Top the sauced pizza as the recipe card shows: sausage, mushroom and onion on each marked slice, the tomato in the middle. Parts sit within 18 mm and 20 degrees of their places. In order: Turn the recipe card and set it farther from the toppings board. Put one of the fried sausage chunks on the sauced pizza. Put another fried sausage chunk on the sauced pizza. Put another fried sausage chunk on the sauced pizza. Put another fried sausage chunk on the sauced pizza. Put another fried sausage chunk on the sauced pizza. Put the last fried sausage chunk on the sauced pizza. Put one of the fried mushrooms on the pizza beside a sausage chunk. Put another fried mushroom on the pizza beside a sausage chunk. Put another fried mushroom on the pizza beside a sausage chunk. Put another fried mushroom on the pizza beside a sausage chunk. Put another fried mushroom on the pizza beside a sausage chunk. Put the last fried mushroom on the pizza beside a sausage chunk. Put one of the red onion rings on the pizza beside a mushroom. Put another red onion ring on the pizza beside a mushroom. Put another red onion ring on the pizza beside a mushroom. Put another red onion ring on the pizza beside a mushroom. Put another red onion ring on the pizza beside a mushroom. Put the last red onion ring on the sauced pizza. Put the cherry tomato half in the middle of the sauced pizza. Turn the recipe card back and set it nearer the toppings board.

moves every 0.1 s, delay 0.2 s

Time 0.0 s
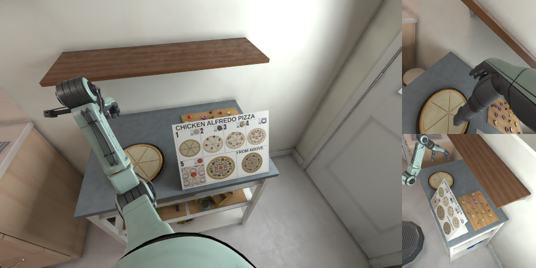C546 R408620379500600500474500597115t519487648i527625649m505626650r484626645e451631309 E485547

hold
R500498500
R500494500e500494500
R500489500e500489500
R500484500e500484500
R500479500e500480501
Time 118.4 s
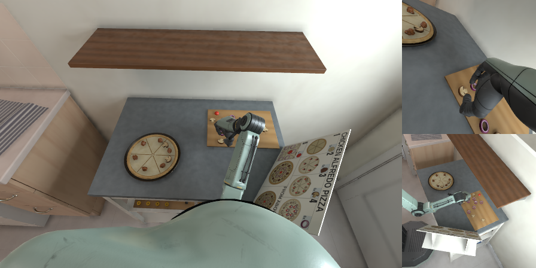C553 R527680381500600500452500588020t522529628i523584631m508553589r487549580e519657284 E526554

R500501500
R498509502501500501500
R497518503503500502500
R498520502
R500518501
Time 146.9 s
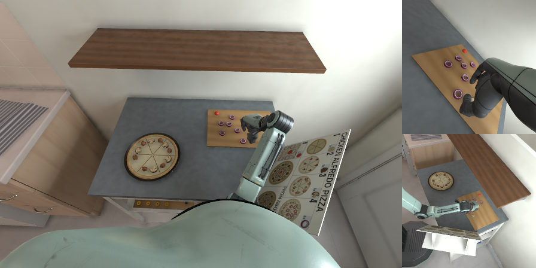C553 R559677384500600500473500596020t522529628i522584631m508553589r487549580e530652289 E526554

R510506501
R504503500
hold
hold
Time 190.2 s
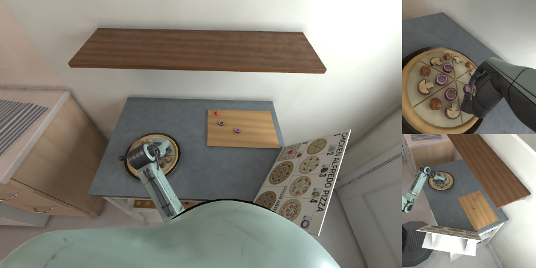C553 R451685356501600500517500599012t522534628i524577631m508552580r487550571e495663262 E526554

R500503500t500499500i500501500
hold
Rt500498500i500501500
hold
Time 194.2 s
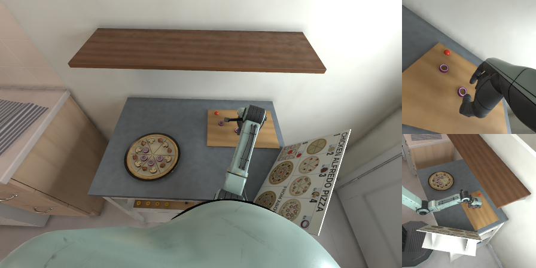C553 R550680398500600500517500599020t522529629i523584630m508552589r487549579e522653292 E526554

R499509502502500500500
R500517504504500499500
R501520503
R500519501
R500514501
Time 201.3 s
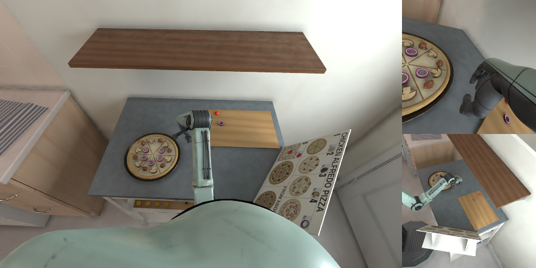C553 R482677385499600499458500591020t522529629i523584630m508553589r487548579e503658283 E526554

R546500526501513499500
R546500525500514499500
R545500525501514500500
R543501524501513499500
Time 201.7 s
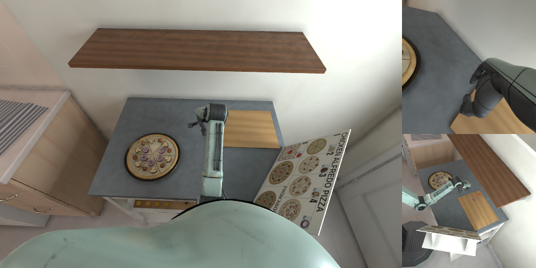C553 R501677396500600499475501597020t522529629i523584630m508553589r487548579e508655290 E526554

R540502523501512499500
R533503519501510499500
R526504514500508499500
R516505509501505499500
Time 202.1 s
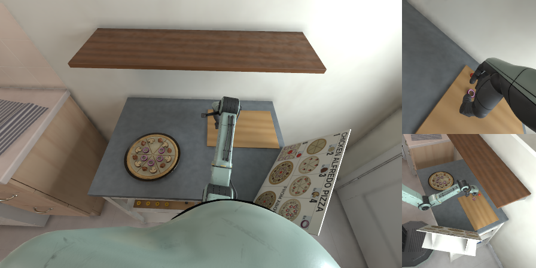C553 R522677407499600499497501600020t522529629i523584630m508553589r487548579e513651298 E526554

R509506506501503499500
hold
hold
hold
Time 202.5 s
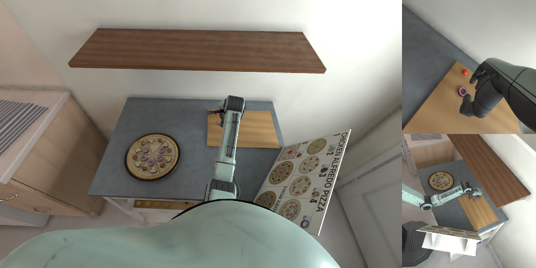C553 R528680411500600499504501600020t522529629i523584630m508553589r487548579e516649301 E526554

R500500500
R500502500
R500509502502500500500
R500517504504500500500
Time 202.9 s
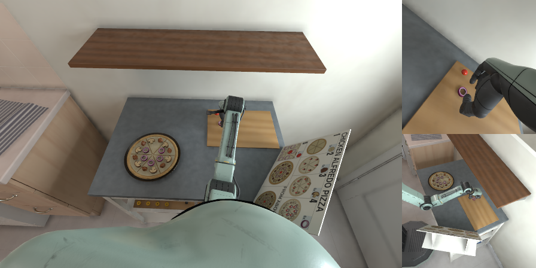C553 R528680411500600500504500600020t522529629i523584630m508553589r487548579e516649301 E526554

R500520503
R501519502
R500514501
R500509500
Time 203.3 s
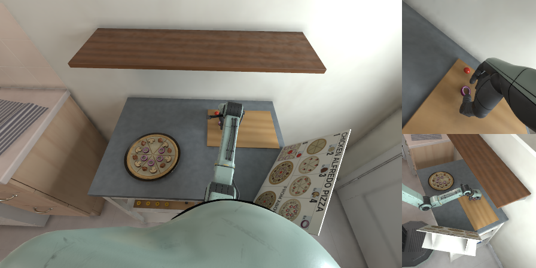C553 R528687413500600503504497600020t522529629i523584630m508553589r487548579e515650299 E526554

hold
hold
Rt500501500i500498500
Rt500505500i500495500
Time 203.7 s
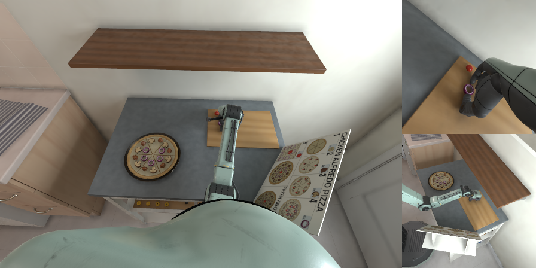C553 R528690413500600503504497600020t522529628i523584630m508553589r487548579e515651298 E526554

hold
Ri500495500
R500501500t500497500i500499500
Rt500499499i500498499m500500499r500500499
Rt500500499m500500496r500500496
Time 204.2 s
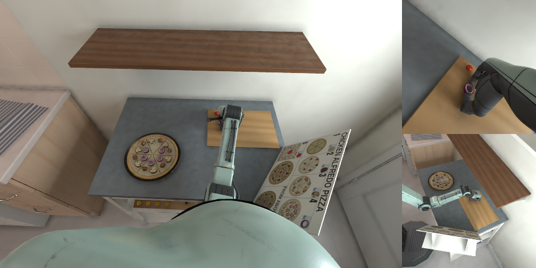C553 R528690413500600503504497600014t522533629i523580630m508553589r487548579e515651298 E526554

R500497500t500502500i500498499
R500493500i500498500m500500496r500500496
R500487500i500497500m500500496r500500497
R500484500t501502500m500500496r500501497
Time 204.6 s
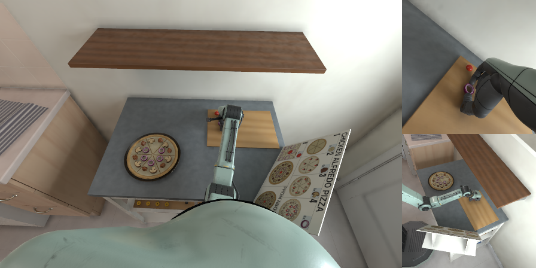C553 R528690413500600503504497600015t522532628i523579630m508553586r487549576e515651298 E526554

R500482500t501503499i501497499m500500497
R500484500m500500498r500501498
R500490500t500503499i501497499
hold
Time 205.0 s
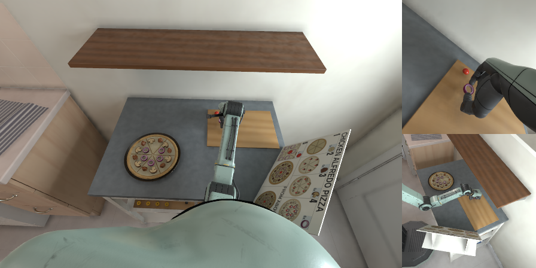C553 R528683413500600504504496600013t522533629i523578630m508553581r487549573e515650299 E526554

hold
hold
R498496500498500500500
R494493498496500500500
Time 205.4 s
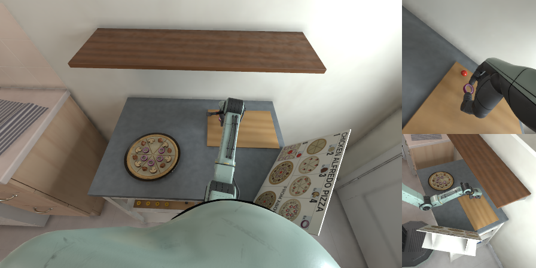C553 R528681413500600503504497600013t522534629i524578630m508553580r487550571e516650300 E526554

R486492494
R477494490
R467495485
R460496482
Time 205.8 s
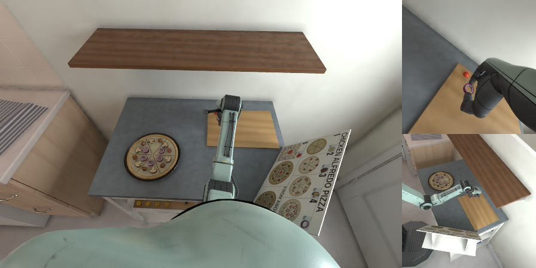C554 R524678410500600500504500600013t522534629i524578630m508553580r487550571e514649301 E526554

R455498479
R453499479
R453500478
R452500478
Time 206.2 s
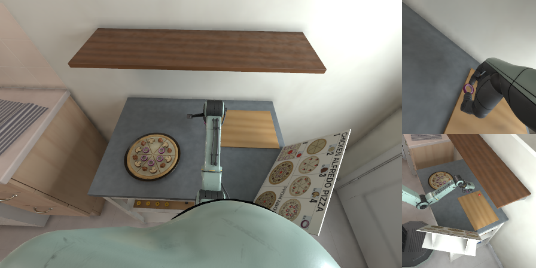C553 R506677402501600500504500600013t522534629i524578630m508553580r487550571e508653294 E526554

R452501478
R452500479
R452500478
R452500478
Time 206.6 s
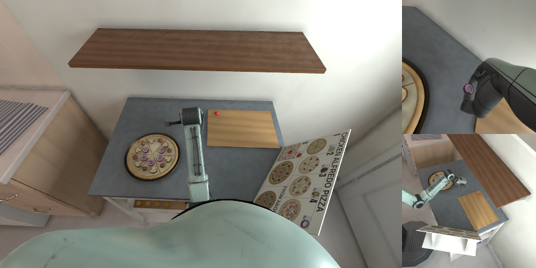C553 R485677393501600500504500600013t522534629i524578630m508553580r487550571e500657286 E526554

R452501478
R453500479
R454502480
R456505480
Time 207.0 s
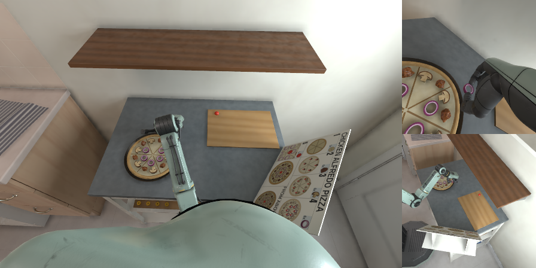C553 R463677383501600500504500600013t522534629i524578630m508553580r487550571e494658281 E526554

R463510483
R472514487
R484518492
R495520497
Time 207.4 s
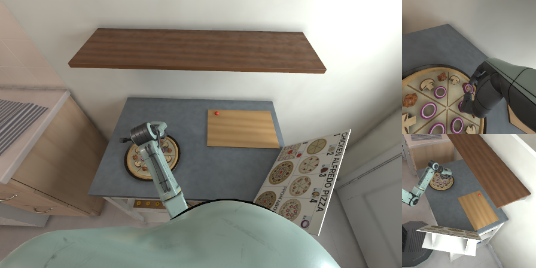C553 R445680375501600500504500600013t522534629i524578630m508553580r487550571e488659277 E526554

R499515500
R500510500
R500506500t500501500i500499500
R501503500t500499500i500501500
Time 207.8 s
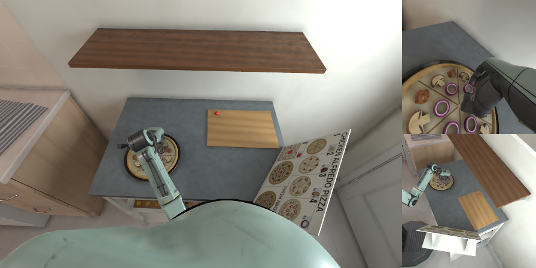C553 R442687373501600500504500600013t522534629i524578630m508553580r487550571e488659275 E526554

hold
R500500500t500499500i500501500
Rt500498500i500501500
Rt500497500i500502499
R500499500i500502500
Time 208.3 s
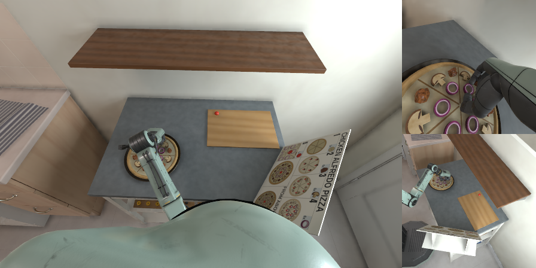C553 R443688373500600500504500600015t522532629i524579631m508553580r487550571e488660274 E526554

R500495500t500499500i499502500m500500503r500499503
R501490500m500500506r500499505
R502483501t500501500m500500507r500499506
R506477504m500500505r500500505
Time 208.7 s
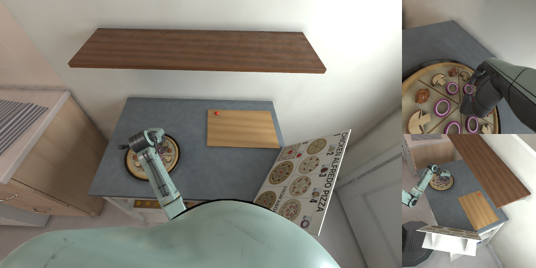C553 R443688373500600500504500600018t522530629i524581630m508553581r487549572e488660274 E526554

R518479513m500500503
R530485522
R539492527m500500501
R542496530
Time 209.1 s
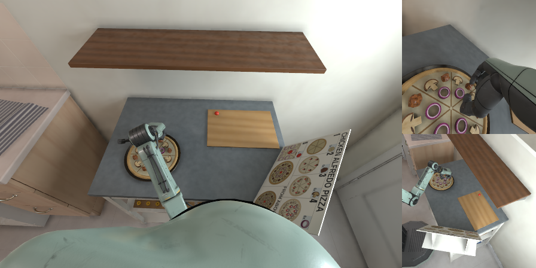C553 R445680375500600500504500600018t522530629i523582630m508552588r487549578e488658278 E526554

R543498530r500500501
R543499530
R543500530
R543500530
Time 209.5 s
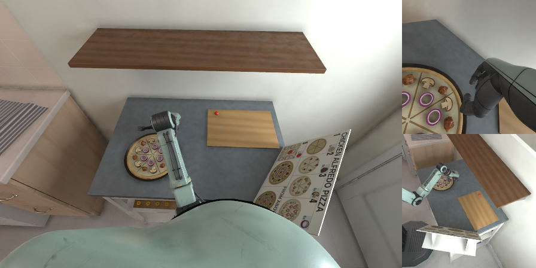C553 R464677389500600499504501600018t522531629i523582630m508552589r487549579e492656285 E526554

R543499530
R542500530
R542500530
R543500530
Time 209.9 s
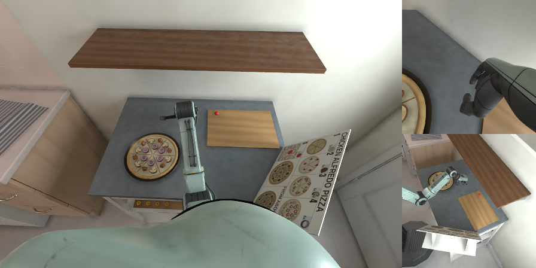C553 R483677402500600499504501600018t522531629i523582630m508552589r487549580e498653294 E526554

R543500530
R542500530
R540500529
R537501526
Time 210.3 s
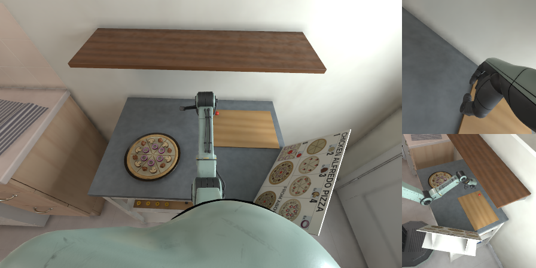C553 R502677416500600499504501600018t522531629i523582630m508552589r487549580e506647305 E526554

R531503521
R523504517
R515505511
R508505506
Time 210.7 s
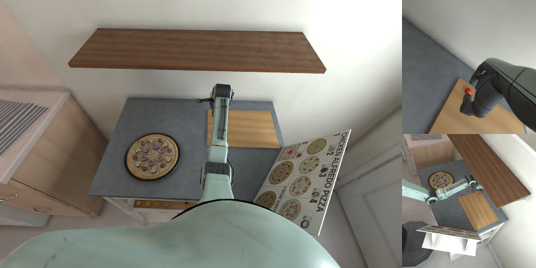C553 R519678427500600499504501600018t522531629i523582630m508552589r487549580e513639314 E526554

R502504502
hold
hold
hold
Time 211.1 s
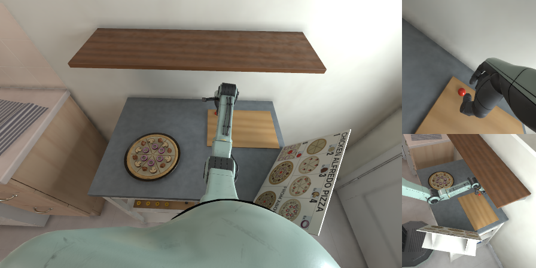C553 R524680431500600499504501600018t522531629i523582630m508552589r487549580e515637317 E526554

R499509503502500500500
R499517505504500500500
R500520504
R500518502
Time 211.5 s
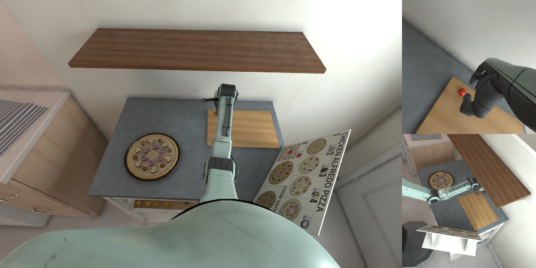C553 R523681431500600501504499600018t522531629i523582630m508552589r487549580e515637316 E526554

R500514500
R500509499
hold
hold
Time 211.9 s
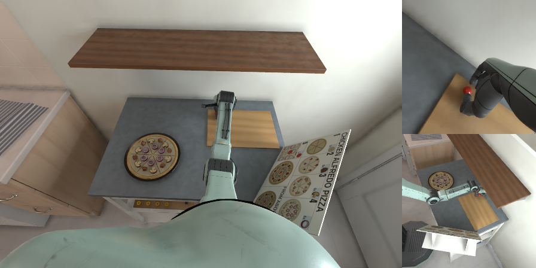C553 R523689432500600503504497600018t522531629i523582630m508552589r487549580e515638315 E526554

Rt500502500i500498500
Rt500505500i500495500
hold
Ri501495500
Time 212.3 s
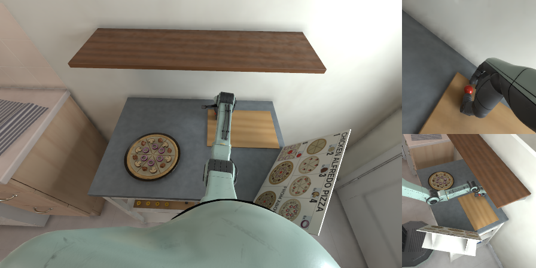C553 R523690432500600503504497600017t522531629i523582630m508552589r487549580e515639315 E526554

Ri501495500
Rt500501500i501495500
Rt500499500i499500500
Rt500500499i500499499m500500499r500500499
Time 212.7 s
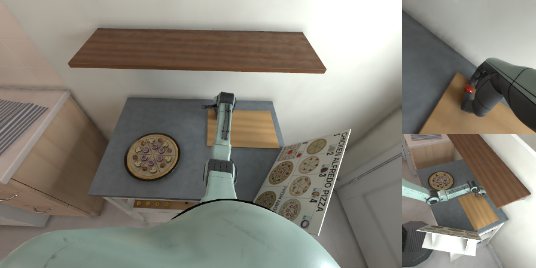C553 R523690432500600503504497600009t522536629i524575631m508552589r487549580e515639315 E526554

R500501500t500501499i500498499m500500496r500500496
Rt500502499i500497499
R500500500m500500496r500500496
R500497500m500500496r500500497
R500493500i500496499m500500496r500500497
